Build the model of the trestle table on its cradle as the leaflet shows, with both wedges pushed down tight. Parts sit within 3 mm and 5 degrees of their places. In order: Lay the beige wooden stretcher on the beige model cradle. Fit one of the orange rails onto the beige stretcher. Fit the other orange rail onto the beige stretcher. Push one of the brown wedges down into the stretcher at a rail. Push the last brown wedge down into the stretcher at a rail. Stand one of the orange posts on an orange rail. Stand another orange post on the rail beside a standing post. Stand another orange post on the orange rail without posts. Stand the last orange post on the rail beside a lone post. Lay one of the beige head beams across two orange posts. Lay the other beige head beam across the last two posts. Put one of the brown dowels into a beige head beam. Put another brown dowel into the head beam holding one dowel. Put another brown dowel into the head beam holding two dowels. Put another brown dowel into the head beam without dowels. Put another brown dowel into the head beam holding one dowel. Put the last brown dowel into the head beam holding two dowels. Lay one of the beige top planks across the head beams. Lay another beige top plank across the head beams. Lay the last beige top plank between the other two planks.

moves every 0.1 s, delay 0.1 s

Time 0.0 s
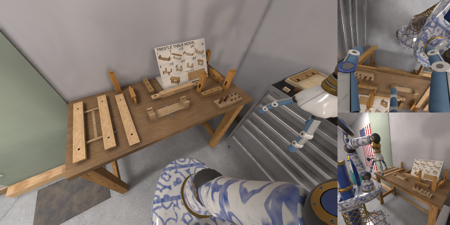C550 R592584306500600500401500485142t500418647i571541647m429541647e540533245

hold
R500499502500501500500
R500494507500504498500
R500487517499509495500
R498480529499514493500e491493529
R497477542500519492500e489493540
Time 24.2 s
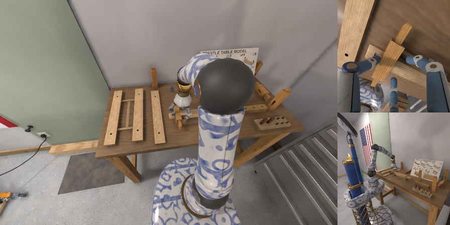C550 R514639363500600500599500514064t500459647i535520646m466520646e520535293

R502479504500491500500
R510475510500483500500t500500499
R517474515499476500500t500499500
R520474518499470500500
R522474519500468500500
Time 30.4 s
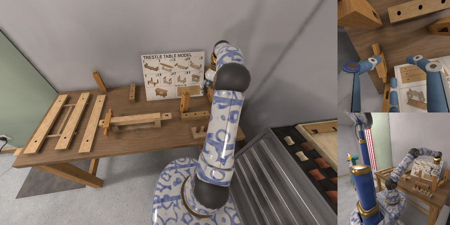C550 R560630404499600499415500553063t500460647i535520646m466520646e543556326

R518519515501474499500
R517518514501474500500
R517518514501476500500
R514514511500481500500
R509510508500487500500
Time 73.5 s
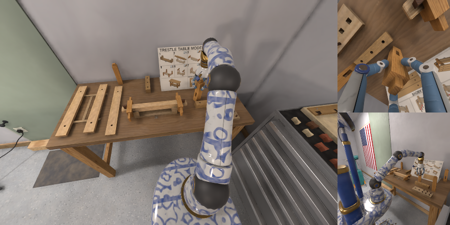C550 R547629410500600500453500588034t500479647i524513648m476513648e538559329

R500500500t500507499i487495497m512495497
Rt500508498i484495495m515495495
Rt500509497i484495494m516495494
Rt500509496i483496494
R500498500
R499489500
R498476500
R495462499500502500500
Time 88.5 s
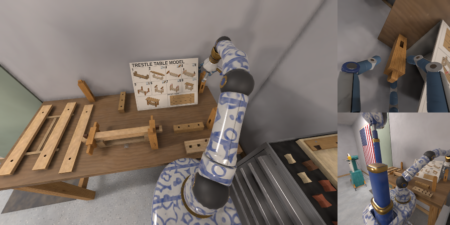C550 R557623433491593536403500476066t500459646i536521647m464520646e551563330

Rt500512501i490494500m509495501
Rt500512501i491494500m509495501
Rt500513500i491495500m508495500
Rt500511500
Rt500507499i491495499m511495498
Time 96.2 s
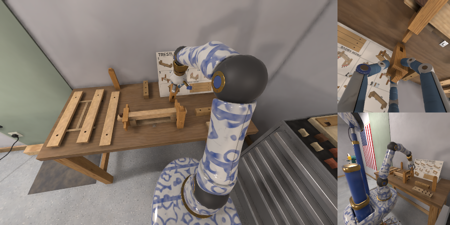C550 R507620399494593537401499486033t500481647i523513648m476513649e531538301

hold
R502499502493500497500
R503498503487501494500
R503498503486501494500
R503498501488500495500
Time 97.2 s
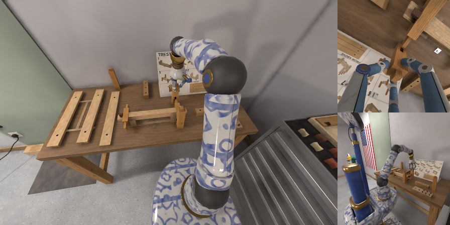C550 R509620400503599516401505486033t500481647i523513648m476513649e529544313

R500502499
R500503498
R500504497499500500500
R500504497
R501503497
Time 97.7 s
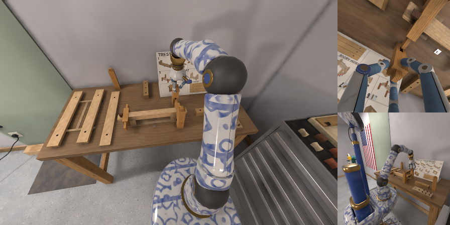C550 R509621399503599515401505486033t500481647i523513648m476513649e529544312

R501501496
R501499494
R501499494
R501500495
R501500495
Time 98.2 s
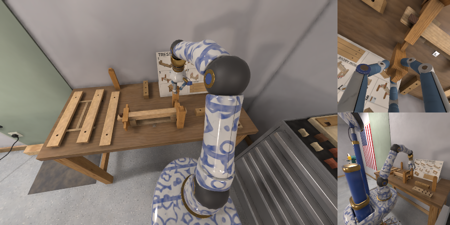C550 R509622396503599515401505486033t500481647i523513648m476513649e529543311

R501499494
R501499494
R501499494
R501499494
R500499494
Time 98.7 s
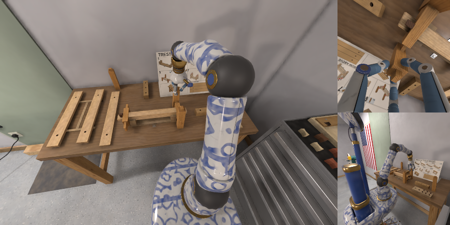C550 R510622393503599515401505486033t500481647i523513648m476513649e530541308

R500499494
R501499495
R501499495
R501499494
R500499494
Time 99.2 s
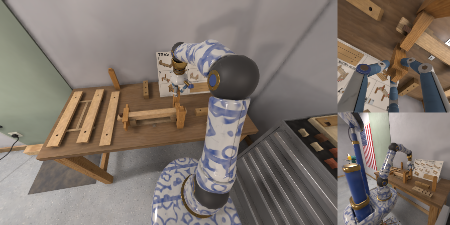C550 R510622390503599515401505486033t500481647i523513648m476513649e530540305

R500499494
R501500494
R501500495
hold
R500499499
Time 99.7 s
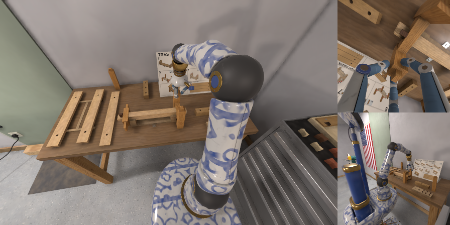C550 R510622387503599515401505486033t500481647i523513648m476513649e530538302

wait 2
R500500500i499500499m502499499
Ri499500500m501500500
Rt500499500i501500500m500501500
Rt500498500i501501500m499501500
Rt500497500i501501500m499501500
R500498500t500497500i502502500m498502500
R500488500t500492500i505503499m496503499
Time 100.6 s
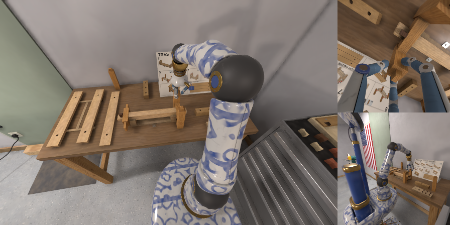C550 R510622387503599515401505486037t500479647i525514648m473514649e530538302

R500477499t500487500i508505499m494505498
R500468500t500484500i511507499m491506498
R503464500500502500500i508505499m494504498
R518472500499509501500t500493499i503502499
R535483499498516503500
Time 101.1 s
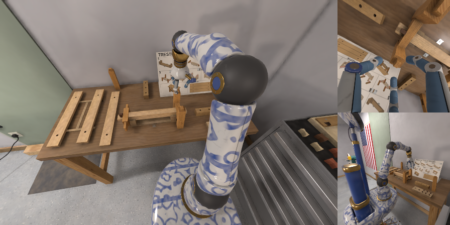C550 R511609387503599516401505487063t500461647i536520647m465520647e530537299

R549492499498523504500t500499500
R556498498498527504500
R559501498498528503500
R559501498497528503500
R559501498497528503500
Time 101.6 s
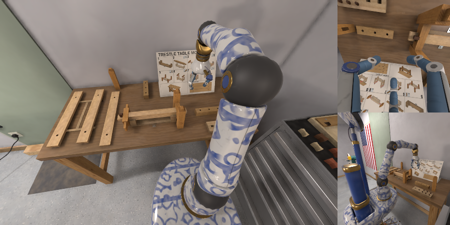C550 R537604386502599511405499530066t500459647i536520646m464520646e535537299

R559501499497528502500
R559501499498528502500
R559501498498528502500
R559501498497528501500
R557502498497528501500
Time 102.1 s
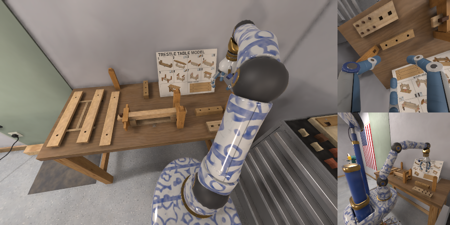C550 R570605386500600505434497575066t500459647i536520646m464520646e545541305

R551506498498525501500
R543510498498521500500
R527514499499513499500
R511515500500505499500
R502509500
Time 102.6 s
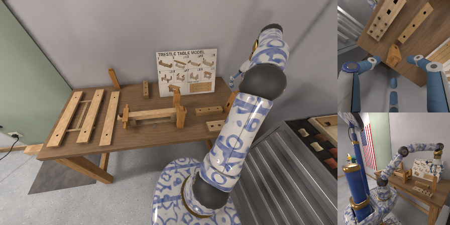C550 R595609385499600500471500596066t500459647i536520646m464520646e555550314

hold
hold
R500500500500500500500
R500502500
R500511500
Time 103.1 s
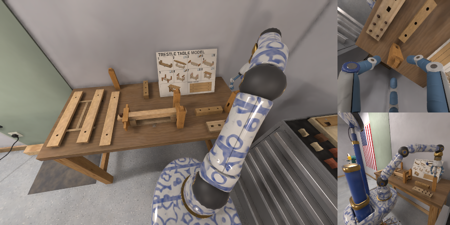C550 R596612385500600500472500596066t500459647i536520646m464520646e555550314

R500521500
R500528500
R500530500
R500526500
R500520500501500500500
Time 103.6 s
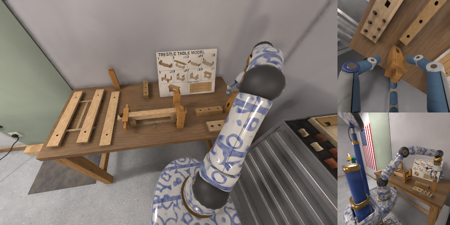C550 R596625385500600500472500596066t500459647i536520646m464520646e556551315

R499511499
hold
hold
hold
Rt500510500i490495500m509495500
Rt500513501i492495501m508495501
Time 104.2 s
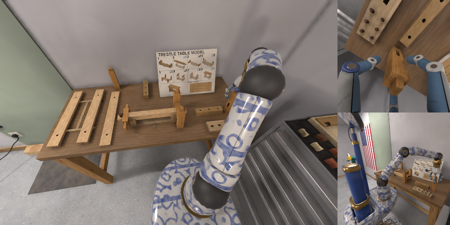C550 R595629385500600501472499596066t500459647i536520646m464520646e556551315

Rt500513501i492495501m508495501
Rt500514499i491495500m509495500
Rt500510499i492495499m509495499
Ri494497499
Rt500503500i491496499m509496499
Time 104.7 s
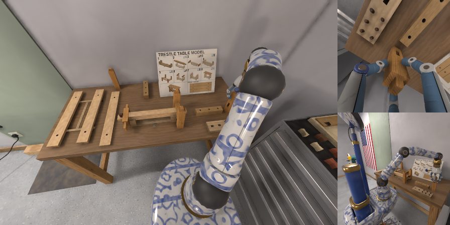C550 R595629385500600501472499596035t500479647i524513647m475514647e556551315

Rt500504499i488495497m511495497
Rt500505499i487495497m513495497
Rt500507498i484495494m515495495
Rt500508497i484495494m516495494
Rt500508496i483496494m517496494
R500498500
R500488500
R500475500
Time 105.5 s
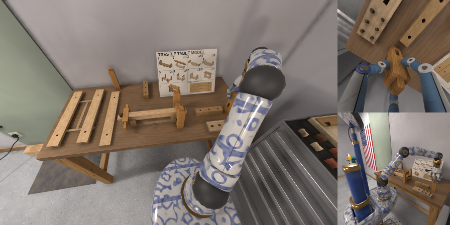C550 R595628385500600501472499596032t500481647i523513648m476514648e556551315

R500461500
R500449500
R499442500
R496440499
R484445498500496500500
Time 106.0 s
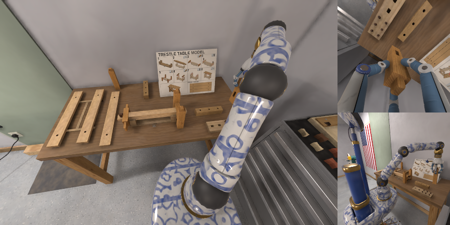C550 R595602385500600501472499596032t500481646i523514648m476514648e555549314

R469454497500492500500
R454470495499489500500
R443486494499486500500
R438494494500485501500
R438496494500485501500
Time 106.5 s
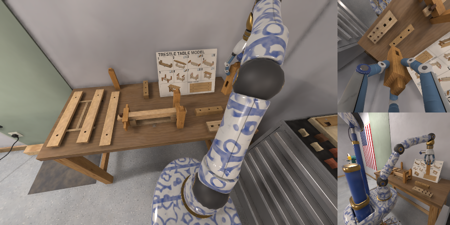C550 R572585382500600501454499589032t500481646i523514648m476514648e547544309

R439497494500485501500
R439497494500485501500
R440497492500485500500
R439498491500485500500
R439500488499485501500
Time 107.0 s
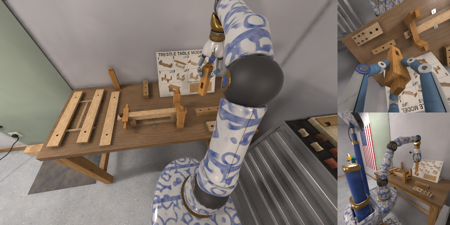C550 R538584378500600502430499572032t500481646i523514648m476514648e535537298

R441503485499485501500
R442505482500485501500
R443506479500485501500
R445509476500485501500
R447511473500485500500
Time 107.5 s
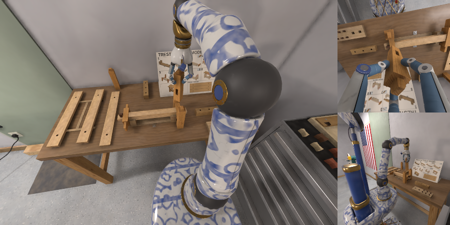C550 R505586368500600501413499549032t500481646i523514648m476514648e528534290

R449513470500486500500
R450514467499486501500
R452515466499486501500
R453517465500486500500
R454517465500486500500
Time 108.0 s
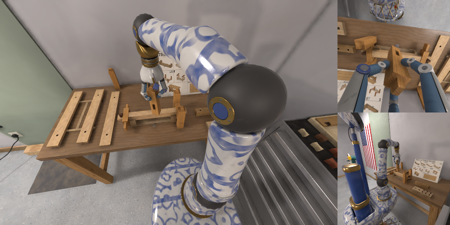C550 R478595350500600501403500523032t500481646i523514648m476514648e523532283

R453517465499486501500
R453517465499486501500
R454517465500486501500
R456520469500487501500
R460523475499489501500
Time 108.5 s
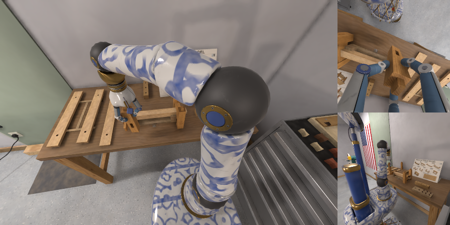C550 R452605330500600502400500496032t500481646i523514648m476514648e519533282

R470526489499493501500
R481529501500496501500
R490529509
R495527512
R498522511500500500500
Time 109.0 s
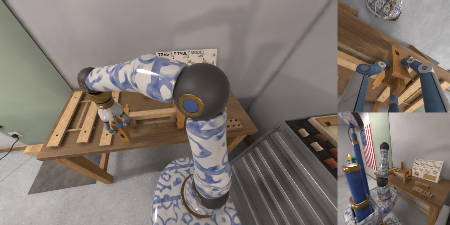C550 R439620328500600501401500486032t500481646i523514648m476514648e510536291

R499516508
R500508504
hold
hold
hold
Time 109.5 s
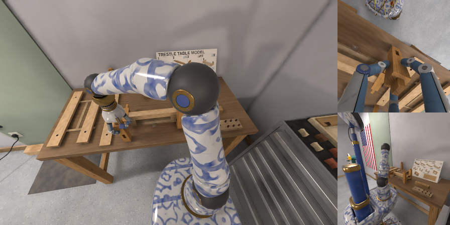C550 R439626330500600501401500486032t500481646i523514648m476514648e508538296

R500500501500500501500
R500501502500500502500
R501503503500500503500
R502504503499499503500
R502503503499499503500
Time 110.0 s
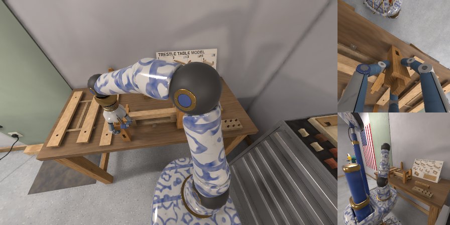C550 R439628331497600500401497486032t500481646i523514648m476514648e509538295

R501503503
R500502503
R499501504
R499500505e501503507
R500500506
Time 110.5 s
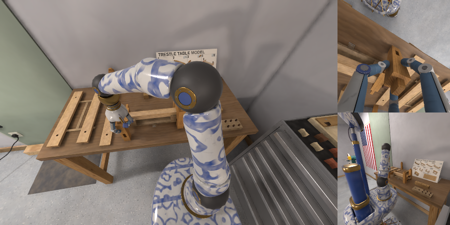C550 R439629333495600500401495485032t500481646i523514648m476514648e510538297

R500499506
R499499506
R499500506
R499500505
R499499505
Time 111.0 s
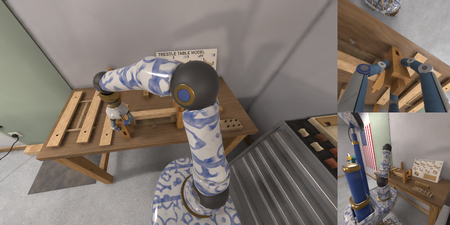C550 R439629336495600500401495485032t500482646i523514648m476514648e509540299

R500499506
R500499506
R499500505
R499500505
R499499505
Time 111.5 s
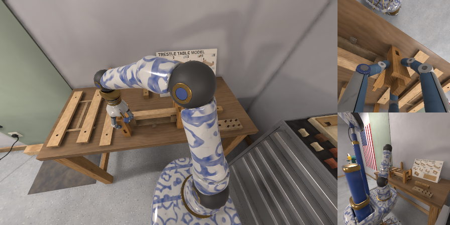C550 R438629339495600499401495485032t500481646i523514648m476514648e509541301

R500499506
R500500506
R499500506
R499499505
R500499504
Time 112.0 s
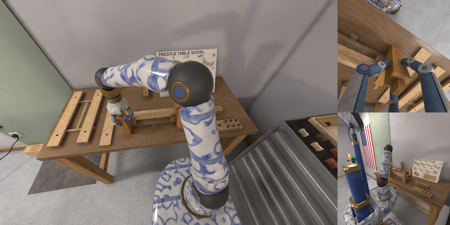C550 R438629343495600499401495485032t500481646i523514648m476514648e508542303

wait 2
R500500500t500499500i497498498m503498498
Rt500499500i499499499m501499499
Ri499500500m501500500
Ri500501500m500501500
Rt500499500i501501500m499501500
R500498500t500498500i501501500m498502500
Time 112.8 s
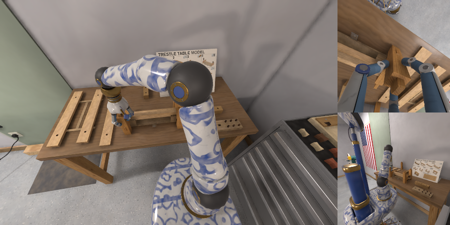C550 R438629343495600500401495485036t500480647i525514648m475514648e508542304

R500487500t500495500i503502500m497503500
R500475500t500489500i506504499m494504499
R500464500t500485500i509505498m491505498
R501459502500501500500t500485500i509505499m491505499
R505461510501505500500i505503499m495502499
